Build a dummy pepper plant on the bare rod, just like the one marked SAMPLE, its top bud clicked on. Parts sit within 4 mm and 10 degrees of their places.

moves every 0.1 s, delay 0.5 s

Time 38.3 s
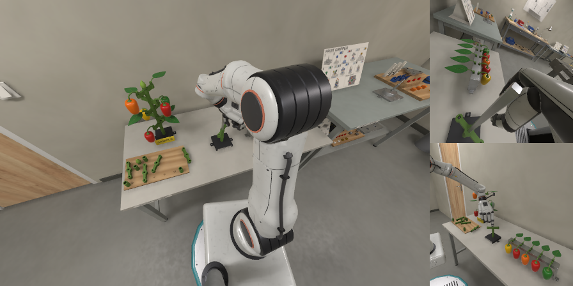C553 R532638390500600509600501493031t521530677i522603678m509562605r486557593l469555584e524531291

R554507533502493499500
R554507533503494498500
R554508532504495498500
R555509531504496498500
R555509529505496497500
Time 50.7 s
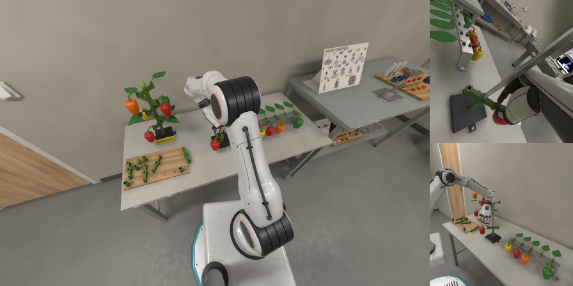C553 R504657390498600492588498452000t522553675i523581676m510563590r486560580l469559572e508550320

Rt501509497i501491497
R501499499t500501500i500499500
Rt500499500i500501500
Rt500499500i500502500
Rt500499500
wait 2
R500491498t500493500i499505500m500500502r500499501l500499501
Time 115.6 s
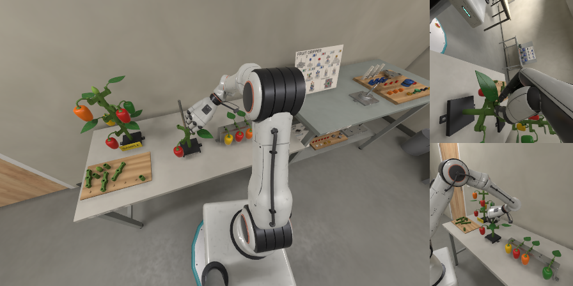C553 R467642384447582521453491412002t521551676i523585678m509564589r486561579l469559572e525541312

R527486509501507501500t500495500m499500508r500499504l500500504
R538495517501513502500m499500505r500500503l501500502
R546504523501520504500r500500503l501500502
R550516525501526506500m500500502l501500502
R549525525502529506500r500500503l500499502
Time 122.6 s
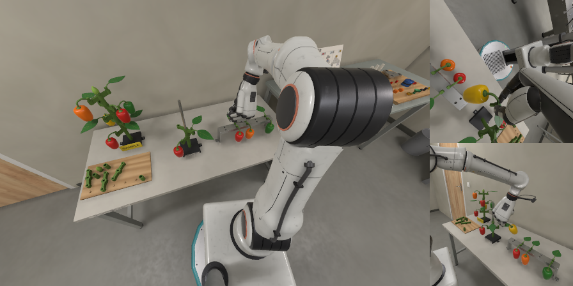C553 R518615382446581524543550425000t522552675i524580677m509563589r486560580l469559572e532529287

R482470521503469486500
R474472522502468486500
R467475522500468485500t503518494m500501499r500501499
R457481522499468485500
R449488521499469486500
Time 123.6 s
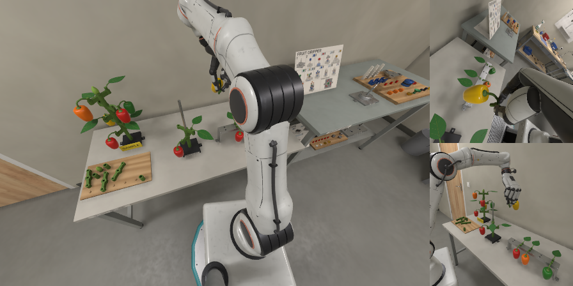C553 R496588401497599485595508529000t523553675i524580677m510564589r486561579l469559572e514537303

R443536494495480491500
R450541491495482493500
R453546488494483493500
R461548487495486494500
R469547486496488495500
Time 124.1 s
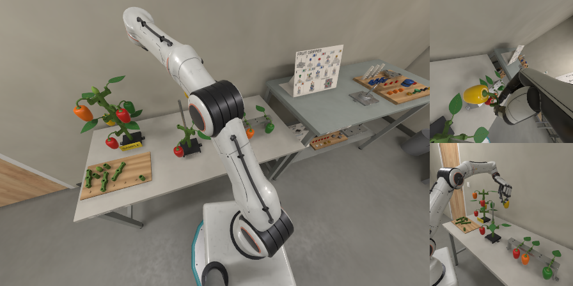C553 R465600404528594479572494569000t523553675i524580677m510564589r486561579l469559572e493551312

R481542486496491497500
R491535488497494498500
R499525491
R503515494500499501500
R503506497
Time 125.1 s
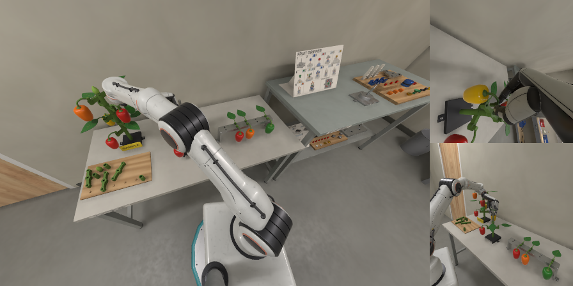C553 R444634395548585479547495588000t523553675i524580677m510564589r486561579l469559572e478562310

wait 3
R501499498501499501500
R502501496504498502500
R502502495504498503500
R501503496503499502500
R500504498
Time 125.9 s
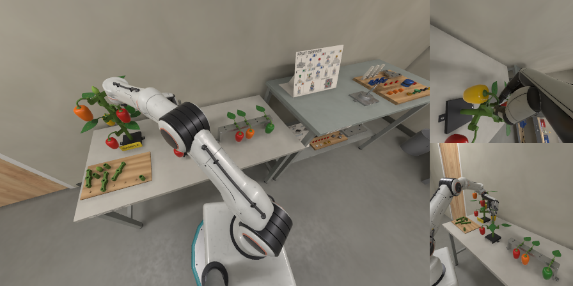C553 R444634395548585479547495588000t523553675i524580677m510564589r486561579l469559572e478562310

R501505499501500501500
R501504499
R501504499
R501504499
R501504500
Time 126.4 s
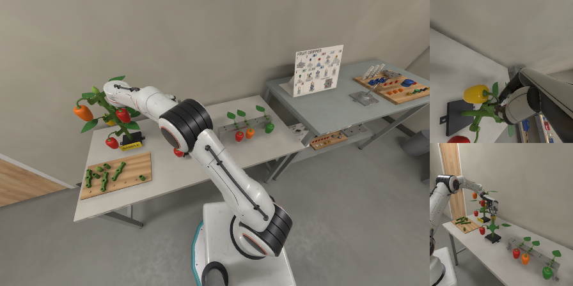C553 R444636394546587485545492589000t523553675i524580677m510564589r486561579l469559572e480558307

R501504500
R501505499
R501504499
hold
hold
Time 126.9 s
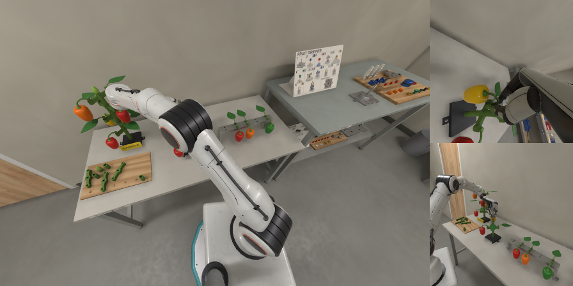C553 R444639394546588485545492589000t523553675i524580677m510564589r486561579l469559572e480558307

hold
R501499499500500500500t502512496i501489496
Rt500503499i500497499
R501498499t500499500i500501500
Rt500499500i500501500
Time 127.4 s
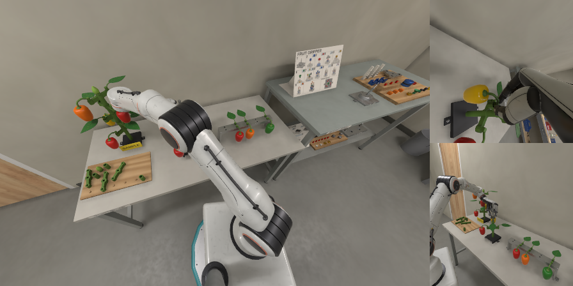C553 R444641395546588485545492589000t523553675i524580677m510564589r486561579l469559572e479559307

Rt500498500i500502500
Rt500498500i500502500
Rt500498500i500502500
Rt500498500m500499502r500499501l500499501
Rt499498500i499503500m500500503r500499502l500499502
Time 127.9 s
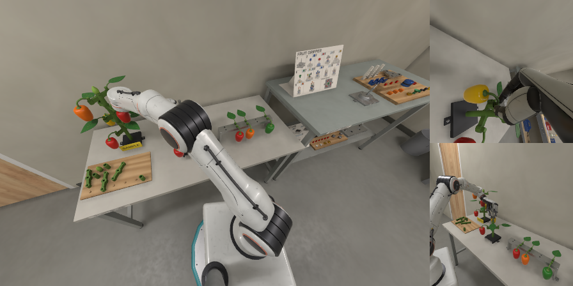C553 R444641395546588485545492589001t522551676i523581677m510564589r486561579l469559572e479559307

Rt499497501i499503501m500498510r500497509l501497507
Ri499503501m499499506r500497507l501498505
Rm499499510r500496506l502497506
Rt500499500m499500508r500498504l501498504
R500497499t500496500i499503500r500500503
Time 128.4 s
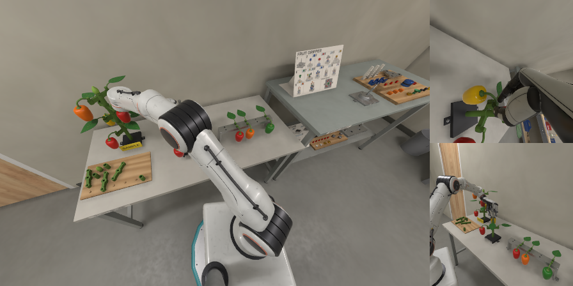C553 R444641395546588485545492589005t522548676i523584677m510564590r486560580l469559573e479559307

R499490500t500491500i499509500r500500503l500500503
R496482501t500486500i499514500m500500502r500501502
R492475502t500488500i499513500r500501502l500501502
R487475498501501500500r500501502
R482484488503503499500i500503500
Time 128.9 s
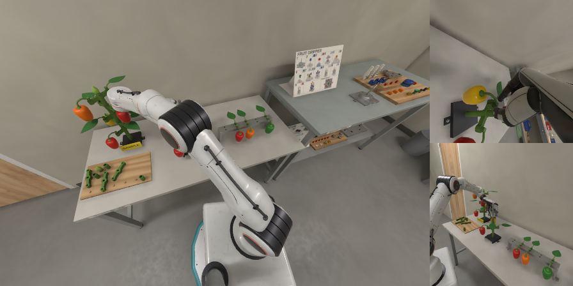C553 R444641395546588485545492589009t521545676i522588678m509562603r486555590l470554581e479559307

R478496477505506500500
R473512467508510502500
R471524460510514504500
R472534457511518507500
R474537457512521509500
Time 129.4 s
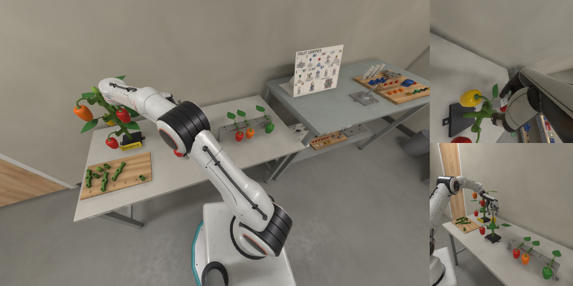C553 R438631395545588486546491588031t521530677i521603678m509562606r486557593l470555584e477561307

R476539457513522509500
R475540454514523510500
R475536453515524510500
R476533452515524511500
R476531451516523511500
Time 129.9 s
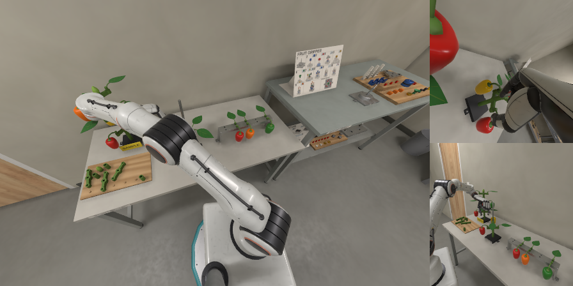C553 R423642376535593492567481571032t521530677i522603678m509562606r486557594l470555584e467567301

R476528448516523511500t500505500i500495500
R476523449515520510500t500506500i500494500
R477519452513517510500
R481515460510513509500t500504500i499495500
R486513469507509507500i500495499m500500499
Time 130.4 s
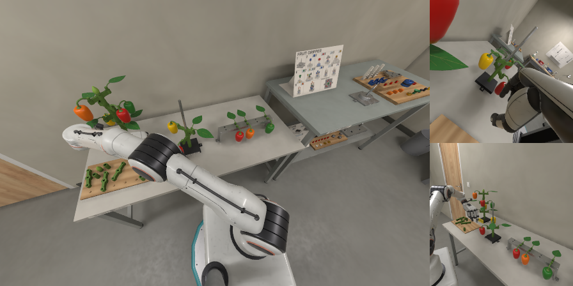C553 R407662353516598509594482530032t521530677i522603678m509562606r486557594l470555584e458577292

R491511481504505505500t500499500i500498500m500499500
R496508490502502503500t500501499i500497499m500500501
R499504497t501508498i501491498m500500498r500501498l501501498
Rt500499500i499500500m500501500r500500501l501500500
R501499500t500504499i500496499m500500499r500500499l500500499
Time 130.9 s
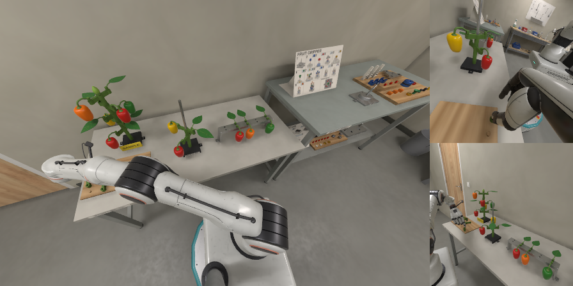C553 R394674329507594533600495493021t521536677i522596678m509562605r486557594l470555584e451584282

Rt499497501i499505501m500500502r500500501l500499501
Rl500500501
hold
hold
hold
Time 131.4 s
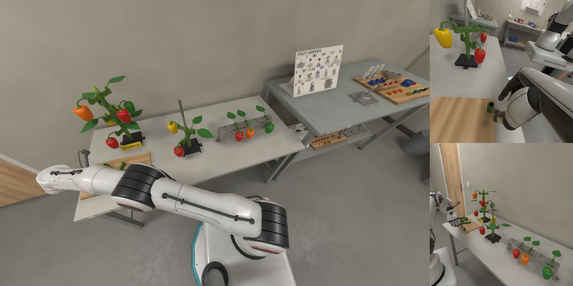C553 R392676326505594534600498491016t522539676i522591677m509562604r486557593l470556584e451585281

hold
hold
R502500501
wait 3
R502504505
R504510511
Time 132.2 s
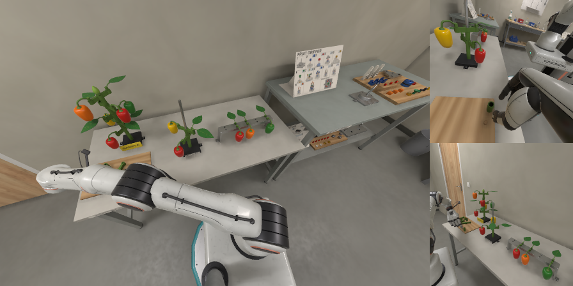C553 R392676326505594534600498491019t521538676i522594678m509562606r486557594l470555585e451585281

R505515513
R504515510
R502514506
R501511502
R501506500
hold
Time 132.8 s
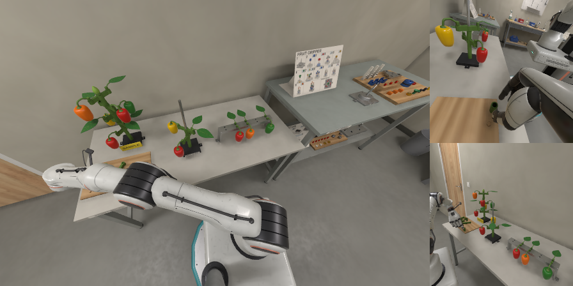C553 R393680330505594534600498491019t521538676i522594678m509562606r486557594l470555585e450587283

hold
Rt500503500i500498500
Rt500505500i500496500
hold
Rt500504500i500496500
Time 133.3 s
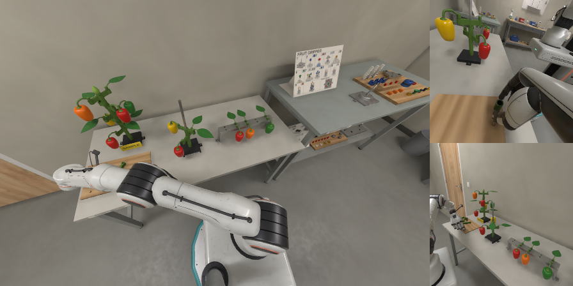C553 R394686332505594534600498491019t521538676i522594678m509562606r486557594l470555585e450590284

Rt500503500i500496500
Rt500503500i500496500
Rt500503500i500495500
Rt500503500i500495500
Rt500499500i500499500
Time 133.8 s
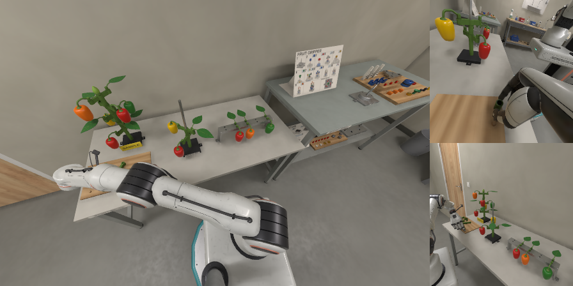C553 R393685332505594534600498491013t521542676i522591678m509562606r486557594l470555585e450589284

Rt500505499i500496499m500500498r500500499l500500499
Rt501510497i502492497m500499495r500500496l501500496
Rt501513496i502489496
R501498500m500500495r500500496l501501496
R501494500t501512497i501488497m500500495r500500496l501501496
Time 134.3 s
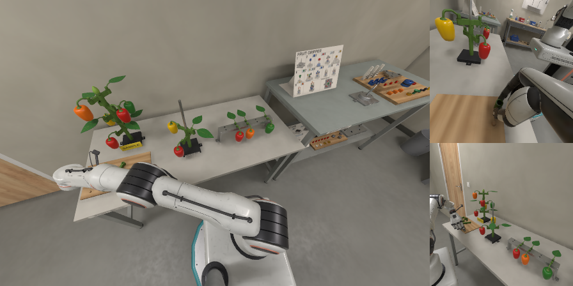C553 R393685332505594534600498491008t521544677i522586679m509562606r486557594l470555585e450589284

R501489500r500500496
R501485499m500500496r500501496l500501497
R501483500m500500496r499501496l500501497
R501486500
R501490500t503512497m500500496r499501496l500501497
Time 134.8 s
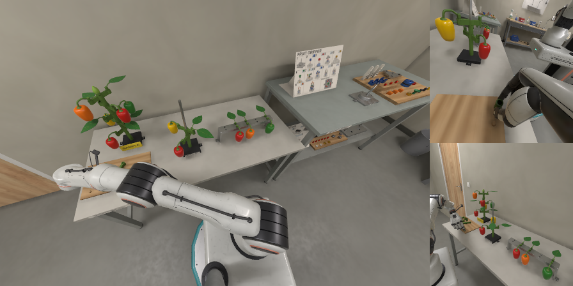C553 R393685332505594534600498491006t521546676i523585678m509562599r486557588l470556579e450589284

Rm500500496l500501497
hold
Rm500501497r500502498l500501499
hold
R502497500
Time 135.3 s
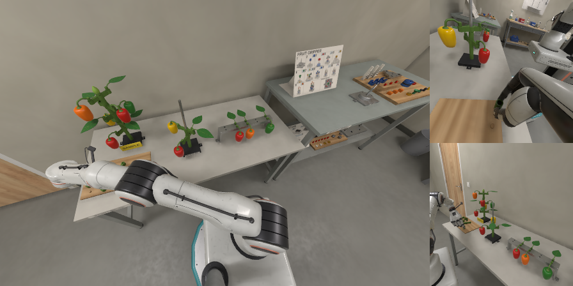C553 R393678332505594534600498491006t521546676i522585678m509562594r486558583l470558575e451585284

R504491502
R507483506499499500500
R514473512498498501500
R521465518498498501500
R529459523498499501500
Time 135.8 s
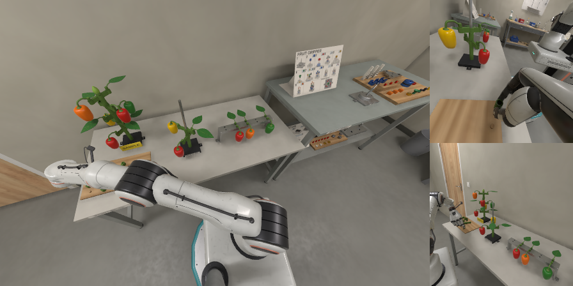C553 R393677332505594534600498491007t521546676i522585678m510563589r486560580l469559572e451585284

R535456527498499500500
R539453528499499500500
R539454527499499499500
R539454527500499499500
R538455526501499499500
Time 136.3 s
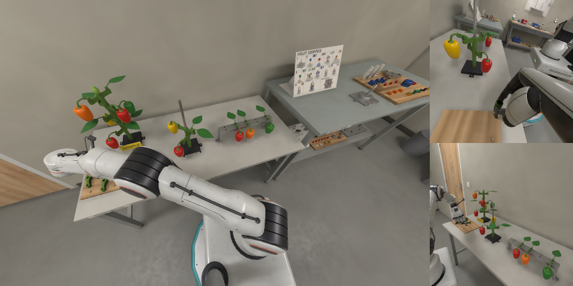C553 R402663339502595532600500494007t521546676i522585678m510563589r486560580l469559572e460569286

R538453527502499498500
R538452527502499498500
R537451527502499498500
R534452526502499497500
R532451526503499497500
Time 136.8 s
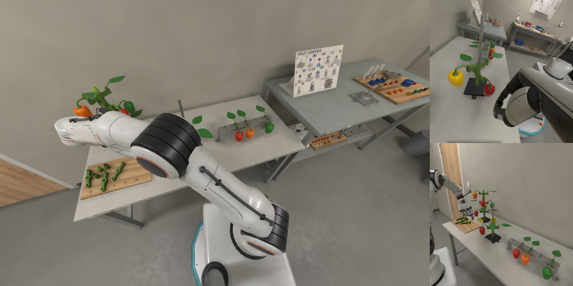C553 R424636355499595531600501498007t521546676i522585678m510563589r486560580l469559572e478548288

R532450526503499498500
R531450525502499498500
R528454524502499498500
R522463520502499498500
R518470517502499498500
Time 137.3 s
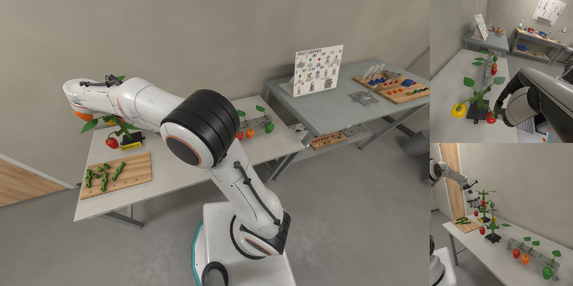C553 R441612368500594533600499502007t521546676i522585678m510563589r486560580l469559572e494538287

R512481514
R507491510501499499500
R503497505
R502498502
hold
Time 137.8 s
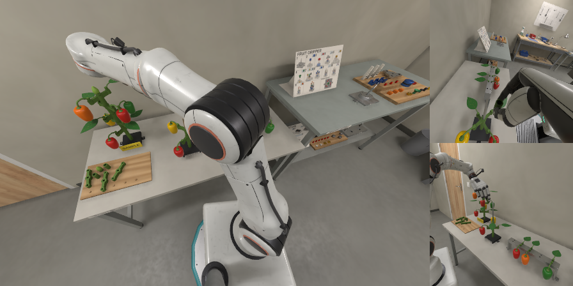C553 R454590380501594535600497505007t521546676i522585678m510563589r486560580l469559572e501535287

hold
hold
R501499500
R501500502
R502500504
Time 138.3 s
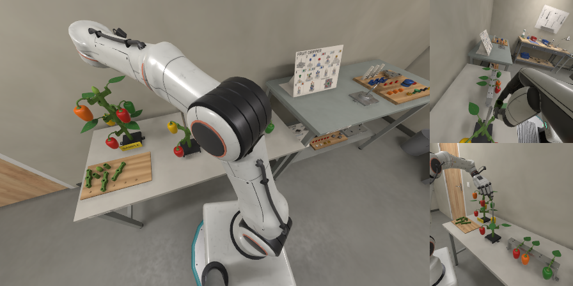C553 R456588383502593536600496506007t521546676i522585678m510563589r486560580l469559572e502535288

R502500504
R501500504500500499500
R500500504
R501500505
R502500505
R501500504
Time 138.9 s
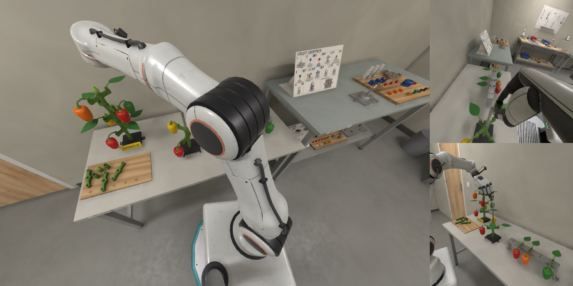C553 R456588385502593536600496506007t521546676i522585678m510563589r486560580l469559572e501535289

R500501502
R501503501
R502504500
R502504500
R502504499
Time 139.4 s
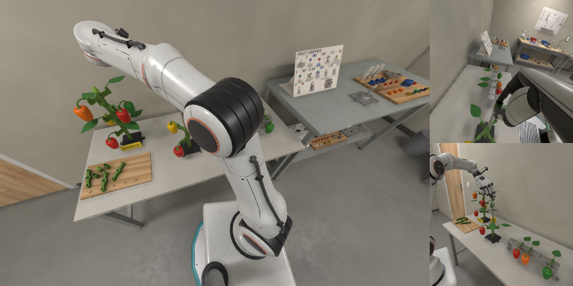C553 R456589388503593536600495505007t521546676i522585678m510563589r486560580l469559572e500537291

R501504499
R501502499
hold
hold
R502500499
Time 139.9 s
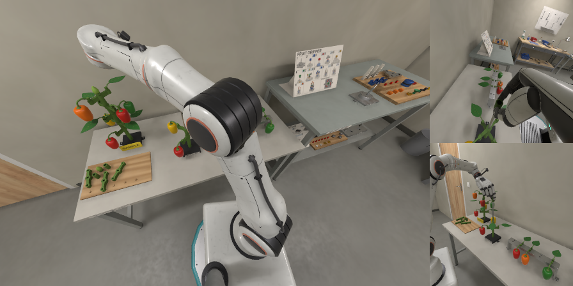C553 R456591388503593536600495506007t521546676i522585678m510563589r486560580l469559572e500537291

R502507499
R501515499
R501525499
R502535499
R502540499
R502542499
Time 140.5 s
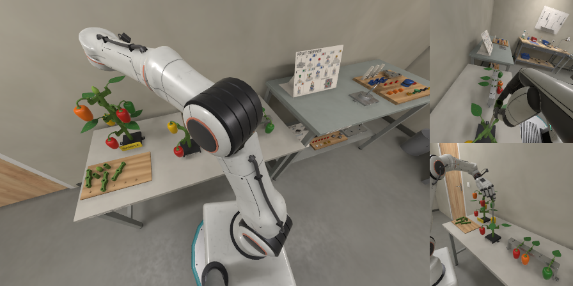C553 R456593388503593536600495506007t521546676i522585678m510563589r486560580l469559572e500537291

R502544499
R502544499500500500500
R502542499
R502538499
R502530499
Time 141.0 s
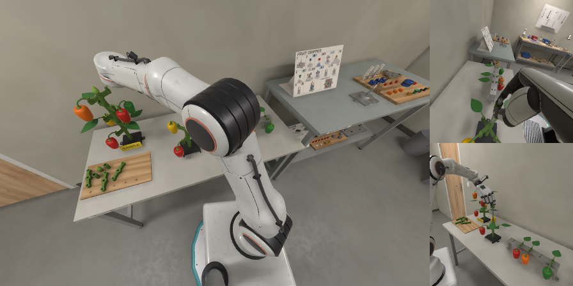C553 R456610388503593536600495505007t521546676i522584678m510563589r486560580l469559572e498538292

R502523500
R502515500
R502509499
R501503499
hold
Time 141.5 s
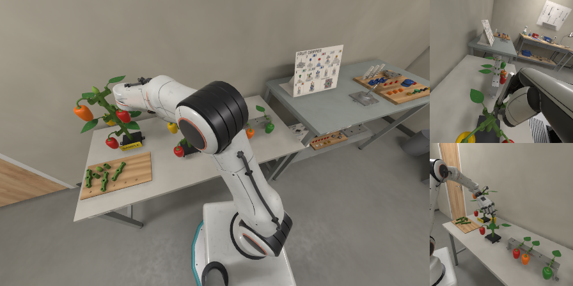C553 R456633388503593536600494505007t521546676i522584678m510563589r486560580l469559572e494541295

R502500500
hold
hold
R501499499t502509498i501492498m500501500r500501499
R501498499t500503499i500497499r500501500
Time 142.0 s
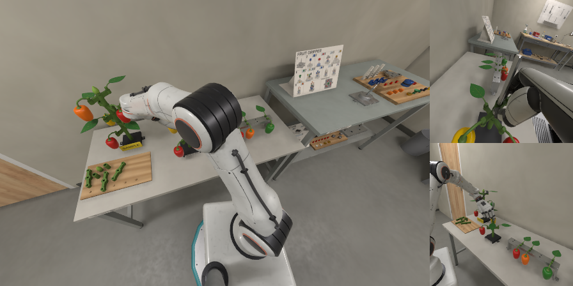C553 R456639388503593536600495505007t522546676i522584678m510563589r486560580l469559572e493542296

Rt500499500i500501500m500499500r500499500
Rt500499500i500501500m500499500r500499500
Rt500498500i500502500
Rt500498500i499502500
Rt500494500i499507500m500500503r500500502l500499502
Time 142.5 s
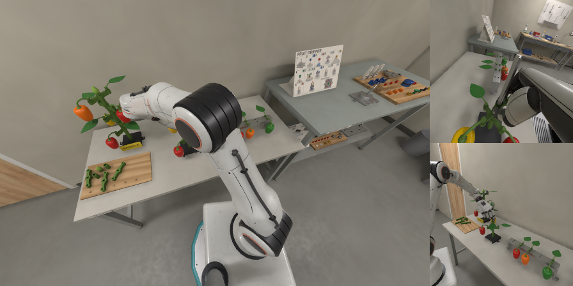C553 R456639388503593536600495505008t522545676i522585678m510564589r486561579l469559572e493542296

R501496498t500496500i499506500r500499502
R502490494t500492500i499510500m499500506r500499502l500500504
R502485488t500490500i500512500m500496507r500498507l500500505
R502481482t500492500m499499510r500499506l501498507
R502483481l501498504
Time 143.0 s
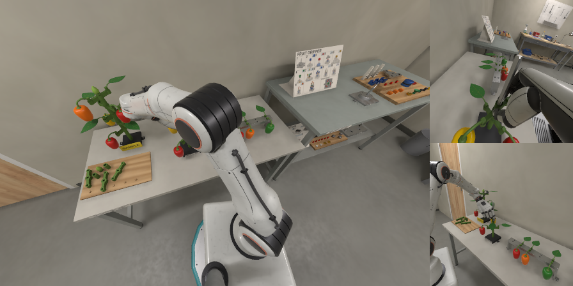C553 R456639388503593536600495505013t521541677i522588678m510563590r486560580l469559573e493542296

R501489484m499502506r500500503l501499503
R496500485501502499500r500500503l501500502
R488511483501503499500m500501503
R481522479501504499500r500500503l500499502
R475530473501505499500r500500503
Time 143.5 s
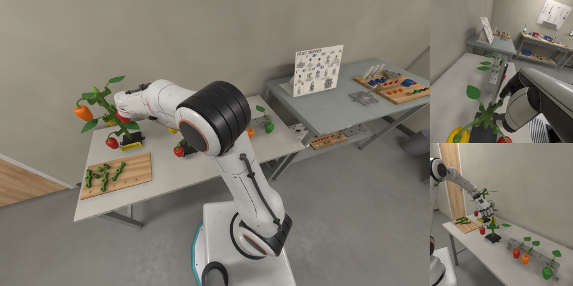C553 R456631382502593536600495506031t521530677i521603678m509561601r486558588l469557581e497538291

R469533469501505499500l500499501
R466533466499505500500r500500502l501499501
R465531467498505502500
R468528471498504504500
R472526474498503504500
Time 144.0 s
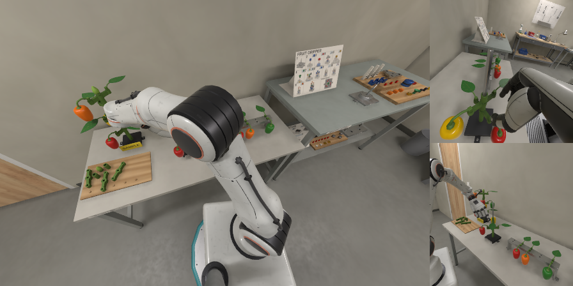C553 R448639371506592538600493500032t521530677i522604678m509562605r486557592l469556583e490541291

R478522479498503504500
R483517484498502504500
R490510490
R495505494
hold
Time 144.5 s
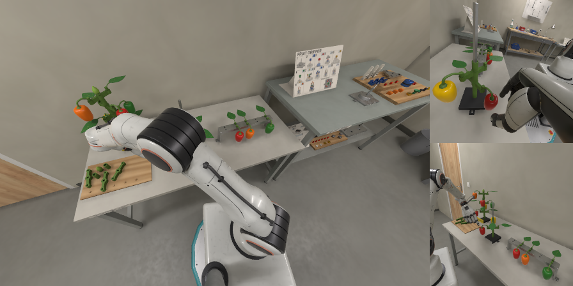C553 R431656355508593536599495491032t521530677i522604678m509562605r486557594l470555585e475553290

R500500499
R501499500
hold
B500504500
B501514500
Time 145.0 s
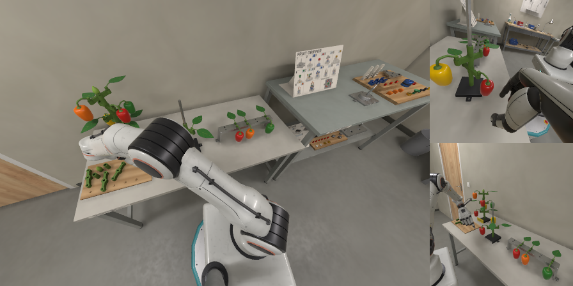C553 R425662350506594535599498489032t521530677i522604678m509562605r486557594l470555585e471556290

B503528500
B504541501
B504552501
B504557501
B505559500
B505557500
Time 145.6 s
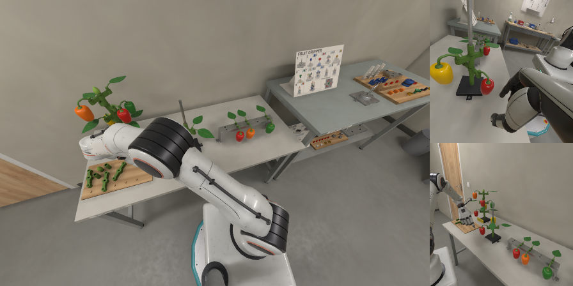C553 R424662350505594534599498489032t521530677i522604678m509562605r486557594l470555585e468556290

B504549501
B503539501
B502525500
B501511500
R502499499
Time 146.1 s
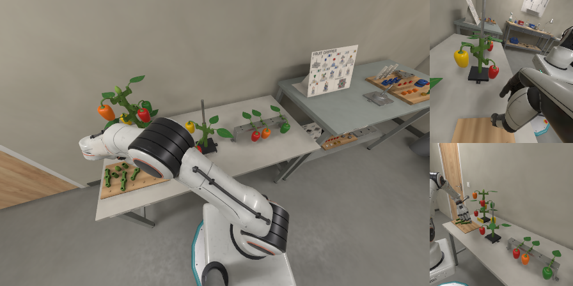C553 R425662350506594534599498489032t521530677i522604678m509562605r486557594l470555585e468556290

hold
hold
hold
hold
hold
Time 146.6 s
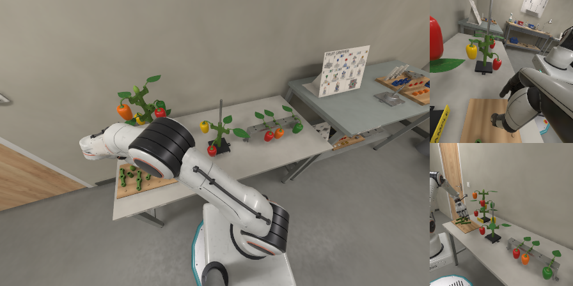C553 R426662350506594534599498489032t521530677i522604678m509562605r486557594l470555585e472556290

R495501498499499499500
R488504496499498498500
R480512496500498497500
R475520496501499496500t501503500i500496500
R470525495503503497500t501505500i500494500
